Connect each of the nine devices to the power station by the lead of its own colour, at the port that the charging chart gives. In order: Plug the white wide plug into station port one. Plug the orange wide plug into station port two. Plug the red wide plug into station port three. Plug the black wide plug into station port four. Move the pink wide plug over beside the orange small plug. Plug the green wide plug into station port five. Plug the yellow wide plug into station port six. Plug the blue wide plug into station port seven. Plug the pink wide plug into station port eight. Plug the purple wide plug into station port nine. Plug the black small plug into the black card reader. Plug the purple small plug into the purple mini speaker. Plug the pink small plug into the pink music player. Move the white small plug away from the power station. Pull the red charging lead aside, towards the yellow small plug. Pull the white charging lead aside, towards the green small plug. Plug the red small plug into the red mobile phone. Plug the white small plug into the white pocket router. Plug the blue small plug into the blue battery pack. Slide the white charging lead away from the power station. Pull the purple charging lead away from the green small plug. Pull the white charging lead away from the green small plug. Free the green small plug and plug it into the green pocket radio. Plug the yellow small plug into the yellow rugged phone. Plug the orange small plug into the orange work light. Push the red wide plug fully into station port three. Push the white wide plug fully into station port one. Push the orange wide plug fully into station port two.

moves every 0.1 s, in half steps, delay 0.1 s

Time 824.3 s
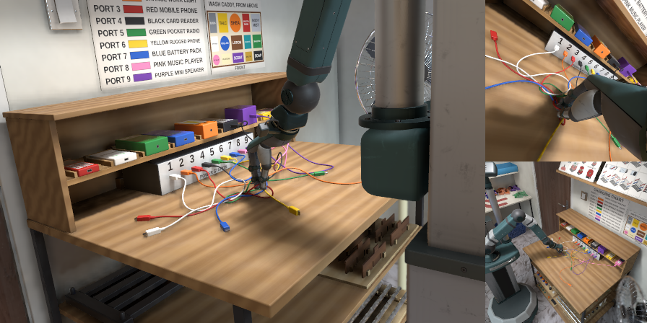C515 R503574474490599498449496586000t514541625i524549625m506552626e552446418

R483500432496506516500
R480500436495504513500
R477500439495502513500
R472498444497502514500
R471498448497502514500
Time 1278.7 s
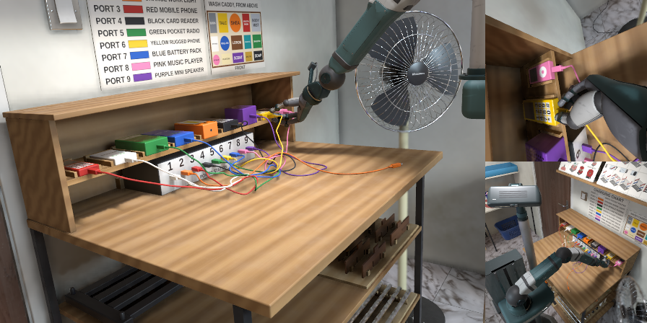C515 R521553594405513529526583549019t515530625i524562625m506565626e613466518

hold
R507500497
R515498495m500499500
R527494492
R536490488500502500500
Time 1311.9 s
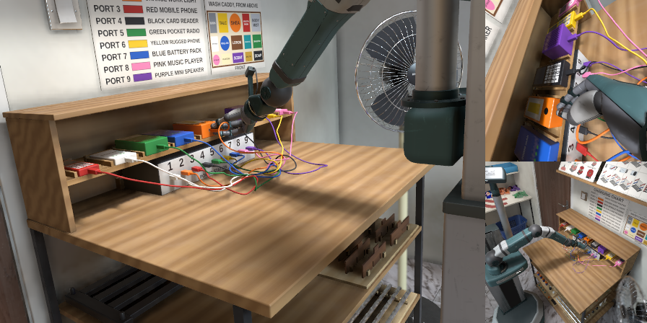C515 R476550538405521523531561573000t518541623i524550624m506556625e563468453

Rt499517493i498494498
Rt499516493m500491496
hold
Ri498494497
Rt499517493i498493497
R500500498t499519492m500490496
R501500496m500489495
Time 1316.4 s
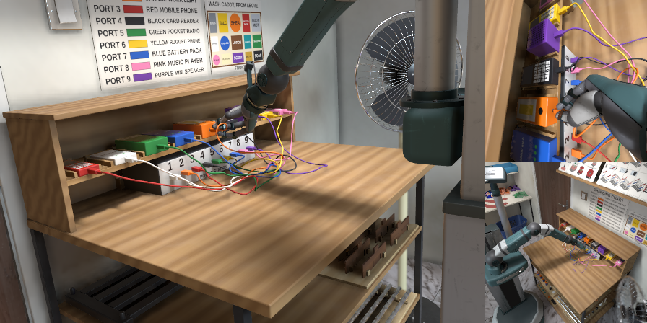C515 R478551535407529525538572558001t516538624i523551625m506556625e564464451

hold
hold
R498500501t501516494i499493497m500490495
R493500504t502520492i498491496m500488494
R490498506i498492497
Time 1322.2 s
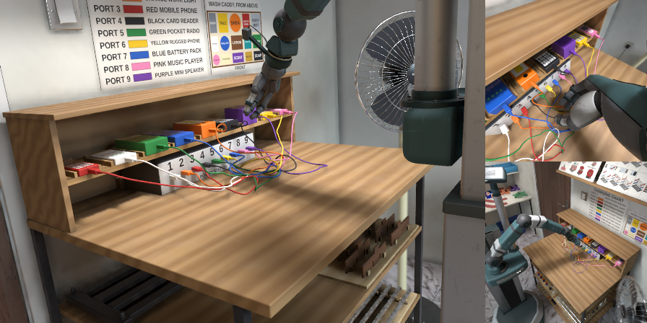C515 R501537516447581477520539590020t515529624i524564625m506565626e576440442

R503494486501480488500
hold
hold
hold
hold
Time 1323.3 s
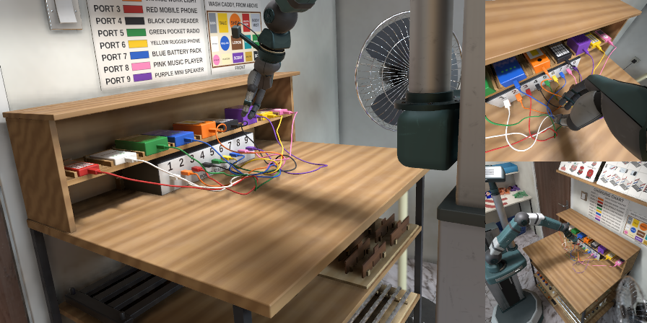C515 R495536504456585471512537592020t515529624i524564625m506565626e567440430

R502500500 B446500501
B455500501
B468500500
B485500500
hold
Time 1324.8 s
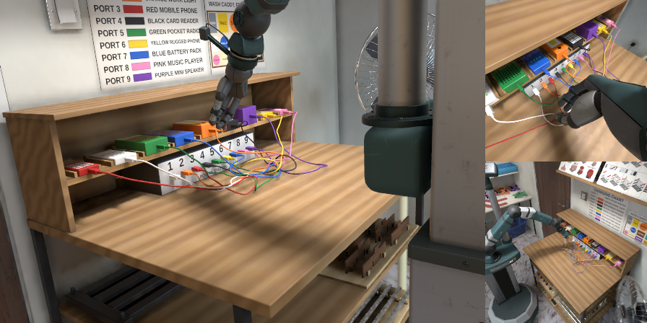C515 R480537486443579478526543586011t515534624i524560626m506560626e555439414

R497516497481570537500t501510497i499495498m500495497
R496516499479570538500t500503499i500498499m500498499
R496516499477568538500t501508498i499495499m500495499
R496516499476566540500t501513495i499493498m500493497
R494518499476566540500t502516493i498492497m499492496
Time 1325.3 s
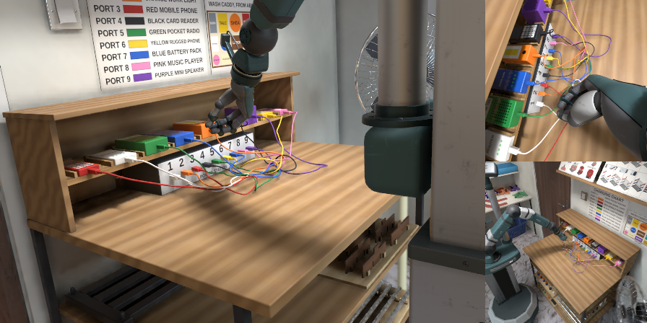C515 R478540487416554511551570550000t516541623i523555624m506555624e555439413

R492518498474564539500t499495502i500503501m500503501
R489520502475558537500t499495502i500502501m500503502
R486530515483542527500t499493502i501503501m501504502
R483542531490526516500t500495502m500503502
R480550541494514507500m500502501
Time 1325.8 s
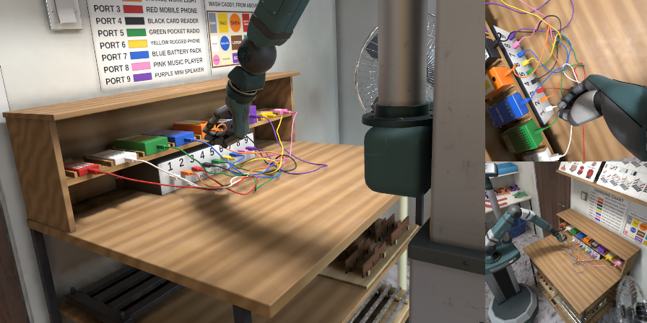C515 R475546490418531548539592507001t515539623i523555625m506555624e549445415

R479552544t500499501
R481548545500504500500
R485542546
R490536545502504500500
R490532541
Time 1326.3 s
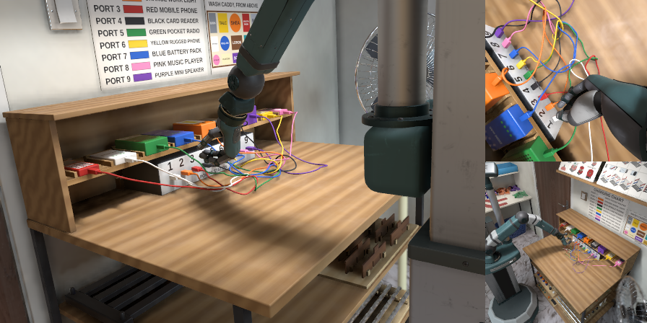C515 R470559502420531552538592503004t515537624i524556625m506556625e544460423

R493528537
R494526534500502500500
R498520528500504500500
R497514520
R500506510
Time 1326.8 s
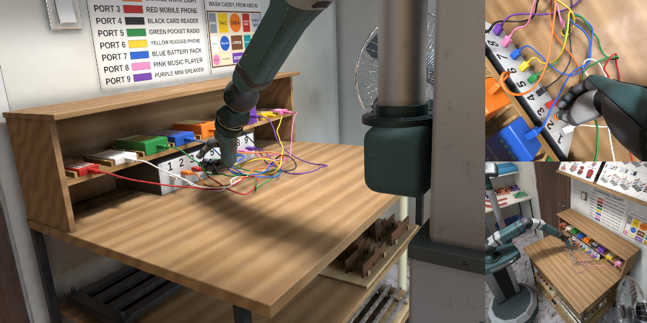C515 R468566511421531554538593503004t515537624i524556625m506556625e543469427

hold
hold
hold
R501502504
R502508509
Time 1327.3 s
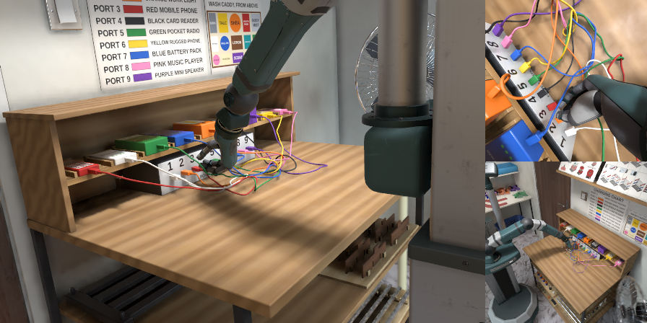C515 R468566512422531554538592503004t515537624i524556625m506556625e543470428

R501514513500502500500
R499516512
R498512510
R496506507
R496504509
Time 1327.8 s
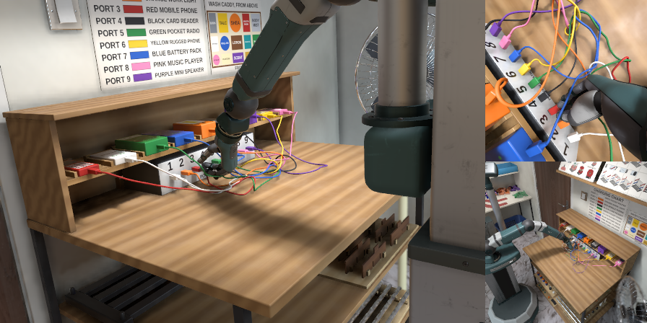C515 R468569515422531555538592502004t515537624i524556625m506556625e542474429

R493502511
R493500511
R493498511
R495498511
R496498509m501499499
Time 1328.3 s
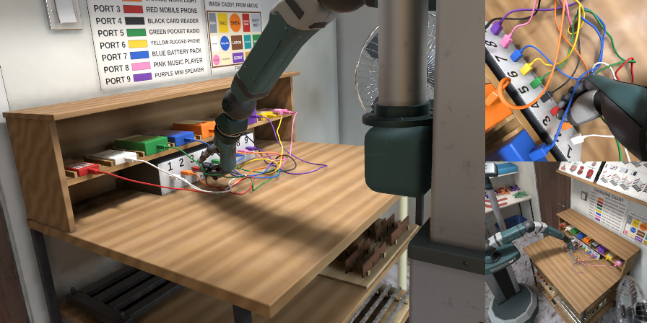C515 R467570517422531555539592502004t515537624i524556625m506557625e542477430

R494498507501502502500m501499500
Rm501499500
hold
hold
R493498504m500499501
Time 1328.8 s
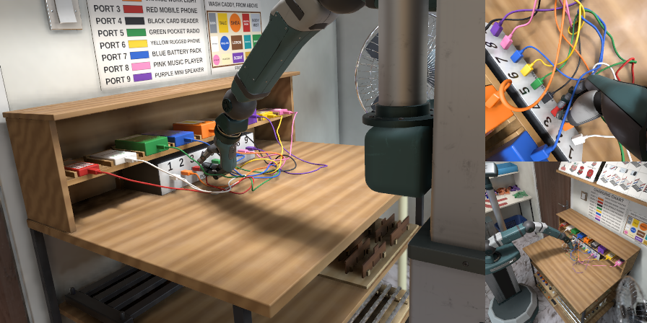C515 R467570517423531555538593502004t515537624i524556625m507557625e542477430

R489498502502498500500
R489498504m499499501
R488496506
R488496507
hold
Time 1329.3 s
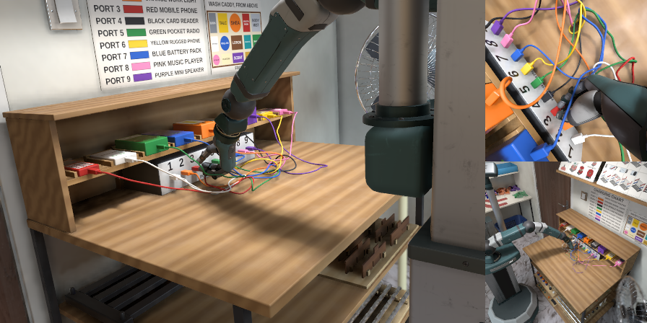C515 R467570517422531555538592502003t515537624i524556625m506556625e542478430

Ri500501501
R489498510
R488498507m500500501
hold
Rm500501501
Rm501501500
Ri501502501
Rm501502500
hold
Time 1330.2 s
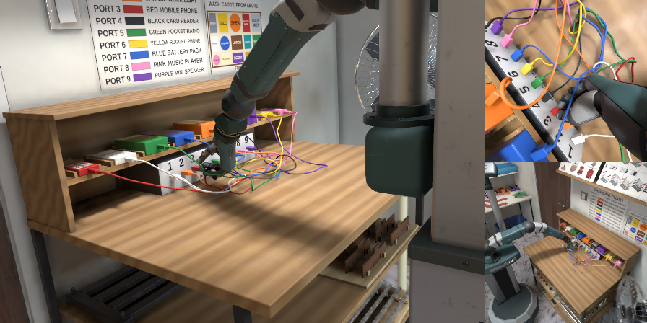C515 R467570517422531555538592502003t515537624i524555625m507556625e542478430

R490498506i500503501
R495496503m500501501
R501494496
R507490487
R509484479i500499499
R510478474m500499500
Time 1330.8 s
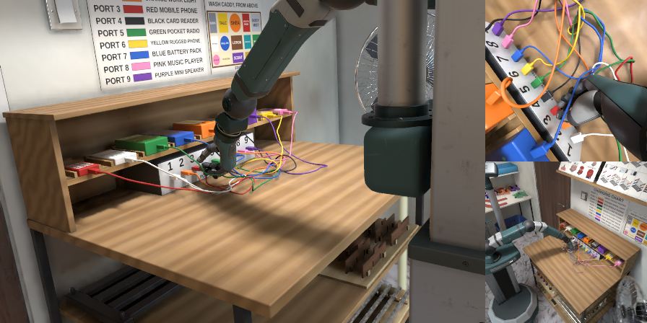C515 R468568515422530555538593503005t515537624i524558626m507557626e543473429

R508482475
R504486482500498500500m500499499
R500492490
hold
hold
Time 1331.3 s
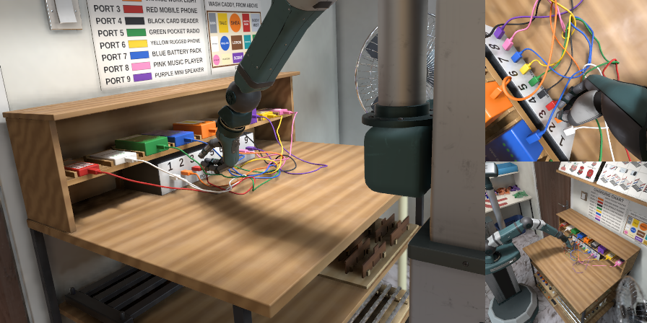C515 R469565511421530554538593503004t515537624i524557625m507556625e543468427

hold
R497498497501492494500
R493496494505482487500
R486494489508470481500
R481492485512462476500
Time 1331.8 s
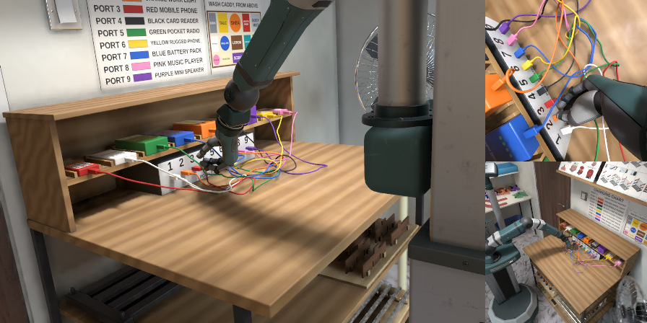C515 R468564509418535546544589511004t515537624i524557625m507556625e543468427

R479490483512458474500
R479490485512458474500
R479492485510458476500
R479496485509460478500
R478502487508470483500
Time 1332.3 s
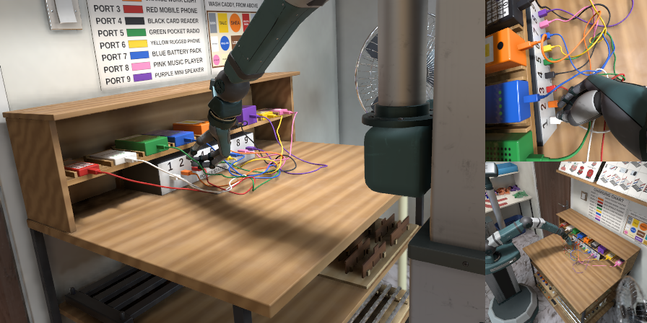C515 R462563504416551518554575538004t515537624i524557625m507556625e542468426

R478510491504480491500
R481514495
R488510499500496498500
R496506499
R498500500
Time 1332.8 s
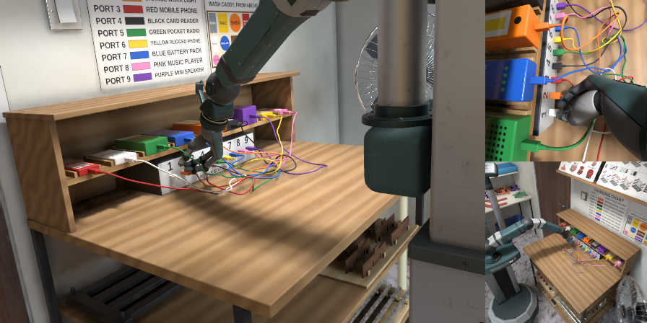C515 R458566503417555511553572545004t515537624i524557625m507556625e540473426

hold
R500500500
hold
R498506501
R493512503
R491516502
R491514502
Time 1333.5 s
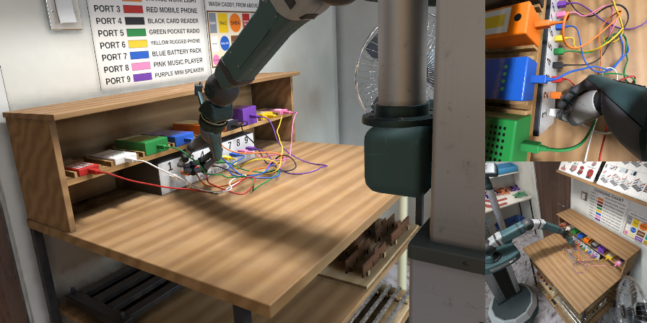C515 R457567503417554511553572545004t515537624i524557625m507556625e539476426

R491510502
R491506502
R491502504
R490500506
Rm500501501
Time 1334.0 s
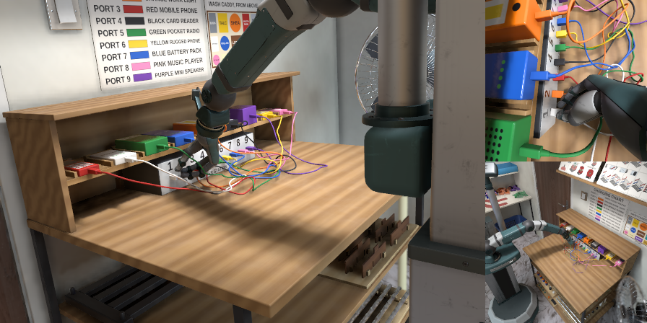C515 R455569504417554511553572544003t515537624i524557625m506555624e538479427

hold
hold
R493502503m500503502
R493502504
R493502504
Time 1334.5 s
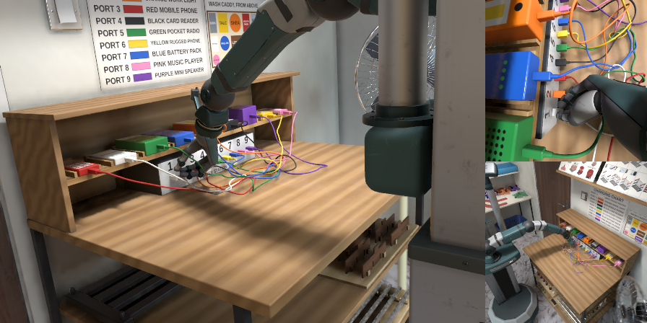C515 R455569505417554511553572544003t515537624i524557625m506554624e538480427

R493502504m500504503
Rm501505503
R494504501
Rm501506503
hold
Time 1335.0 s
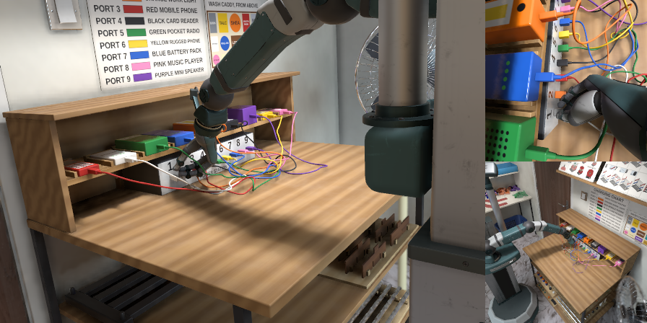C515 R454569505417554511553572544003t515537624i524557625m506554625e538481427

Rm501507503
hold
R496504499m501507503
R500498498m501508503
R509494496
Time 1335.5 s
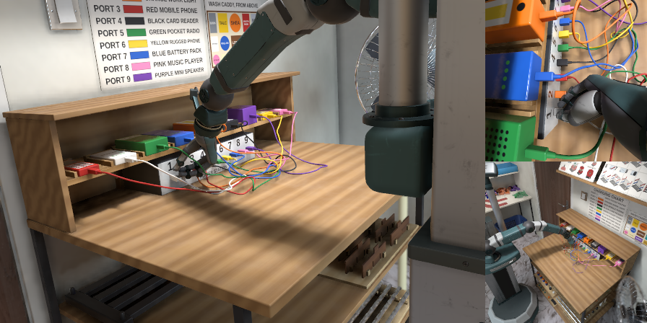C515 R454569505417554511553572544003t515537624i524557625m506555625e538480427

R516490492
R521488489m500504501
R514490493m500499499
R505496497m499495498
hold
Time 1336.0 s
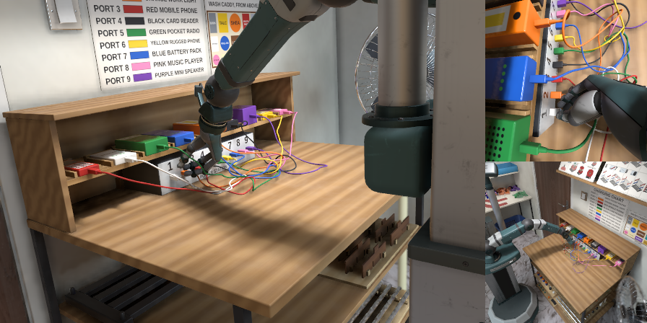C515 R457567503417554511553572545006t515537624i524557625m507561627e539474426

Rm499496498
R500500500502500500500t500505500i500496500m500493499
R502502500512490503500
R502506499522480501500t500505500i500495500
R504506499527474500500t500504499i500498499m500499499
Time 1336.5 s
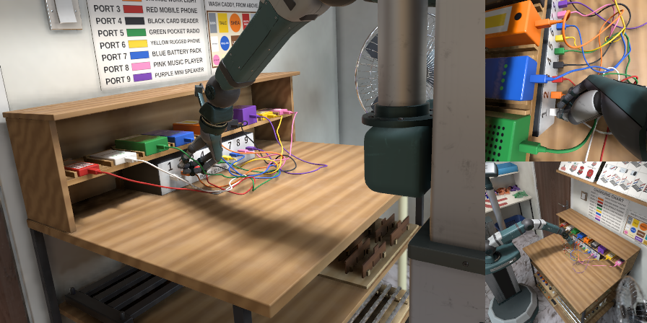C515 R457567503416553510550570551000t515541625i524553625m506552625e540473426

R502506499529474501500t501513495i499494498m499494497
R502506500529476501500t503523489i497490495m499489494
R502506499529478501500t502516493i498493497m499492496
R502504499518486500500t501506498i499497499m500497499
Rt501500500i500499500m499500500
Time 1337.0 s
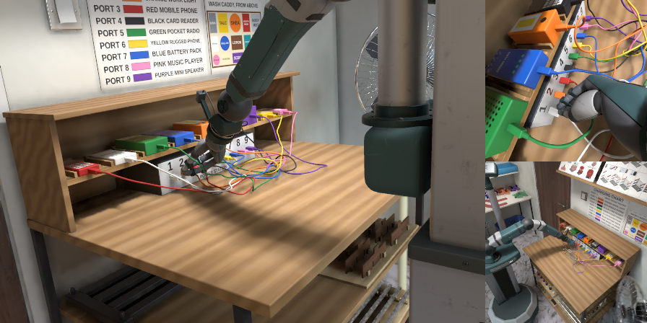C515 R458569503414551505536554576000t515546623i524552625m506551624e540472427

Ri500499500
Rt500501499i500499500
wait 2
R498504501
R497510503
R497514503t500503500
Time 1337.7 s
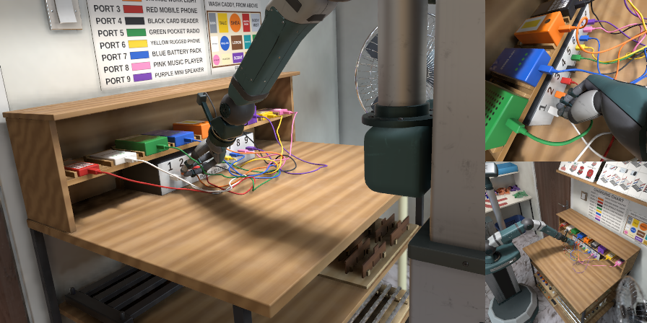C515 R458569503414551504536553577000t515543623i524552625m506551625e540474427

R497512503t500507498i498496498m500497498
R493508504t502519493i497491496m500492496
R491506504t504528486i496486494m499487493
R491502504t504528486i496487494
R489500504
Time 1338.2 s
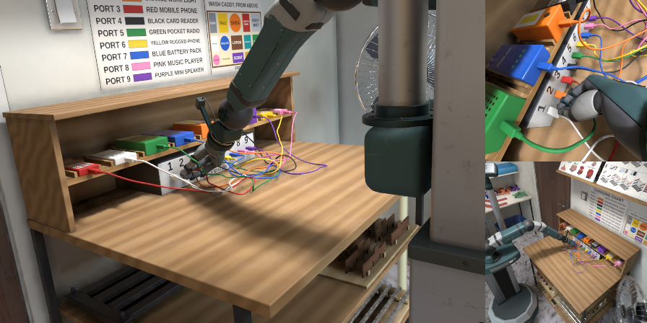C515 R457572504414551504536553577000t516547623i524552625m507549624e540477427

R489498504t502522489i497488494m498491495
R491498502t502520491i499487495m498493496
Rt502515493i500490496m500495497
Rt502509496i499494497m502497498
Rt501504499i500496499m502499500
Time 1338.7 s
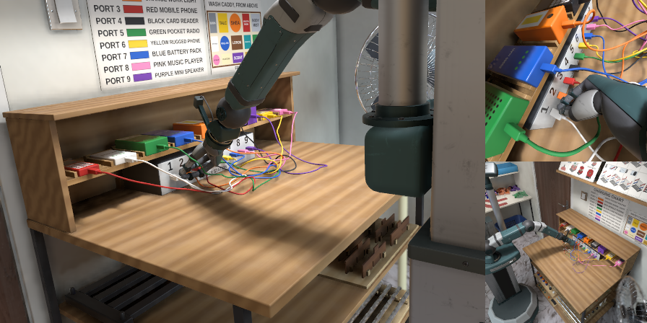C515 R456571505414551504536553577000t515547623i523552625m505549624e539477427

Rt500502499i500496499
hold
R491498502
R489498502500498500500
R489498502m500501500
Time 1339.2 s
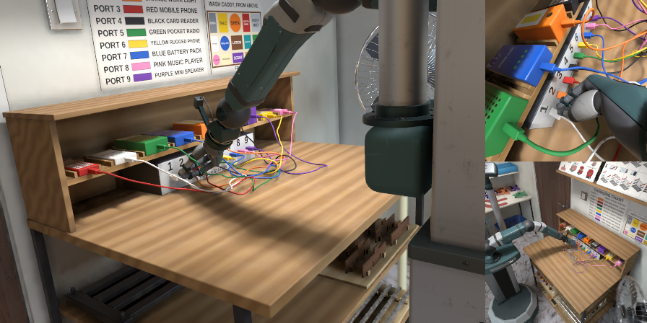C515 R456571505414551504536553577000t516545624i524552626m506548624e539477427

hold
hold
R500498498
R507496496
R510496494
R512494494500500500500t500505499m500499500
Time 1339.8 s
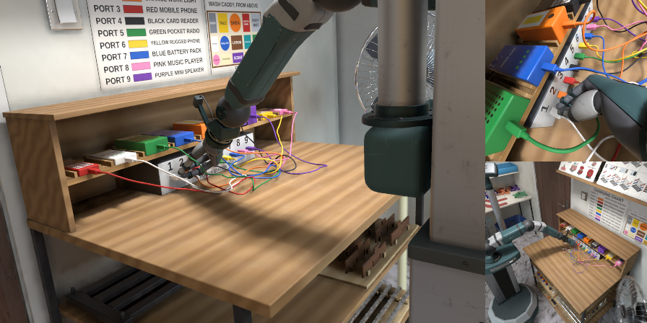C515 R456571504414552504536553577000t516545623i524552626m506549624e540475427

R510488494t500506498i498496498m500498499
R512486493500502500500t500507498i498495498
R514482491t500508497m500497499
R514478493t500509497i498494498m500497499
R512480494t500510496i498493497m500496498
